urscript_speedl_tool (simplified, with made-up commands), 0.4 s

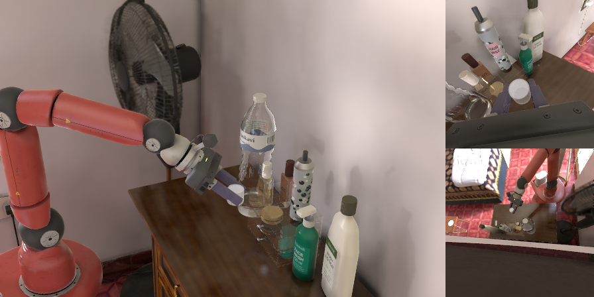R 49 771 1123, 81 57 -15, -18 0 -98, 36. Camera 1619, 1 50 86, 100 -2 0

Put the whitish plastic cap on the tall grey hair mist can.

speedl(in_tool([0.224, -0.052, -0.006, 0.00, -0.01, 0.00]), a=5)
rq_move(177)
